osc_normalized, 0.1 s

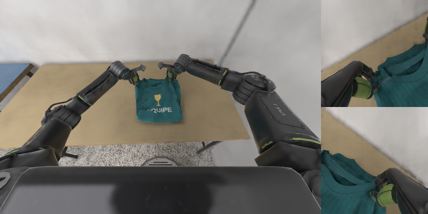R 634 -56 112, -6 10 -99, 99 13 -4, 0, tips 17 45 121, 21 60 125, 4 59 125, -13 55 122, -28 57 109. L 603 151 114, 0 -17 -99, -99 -11 1, 0, tips 17 -46 122, 22 -60 126, 4 -56 124, -12 -52 122, -27 -55 109. Base. Head 0 57. Camera 95 1 627, 54 0 -84, 0 -100 0

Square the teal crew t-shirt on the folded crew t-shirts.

[0.002, -0.003, 0.011, -0.001, 0.002, -0.014, 0.99, 0.000, 0.000, 0.000, 0.000, 0.000, 0.000, 0.000, 0.000, 0.000, 0.000, 0.000, 0.000, 0.000, 0.000, 0.000, 0.007, -0.004, 0.011, 0.000, 0.000, 0.000, 1.00, 0.000, 0.000, 0.000, 0.000, 0.000, 0.000, 0.000, 0.000, 0.000, 0.000, 0.000, 0.000, 0.000, 0.000, 0.000, 0.000, 0.000, 0.000, 0.000, 0.000]
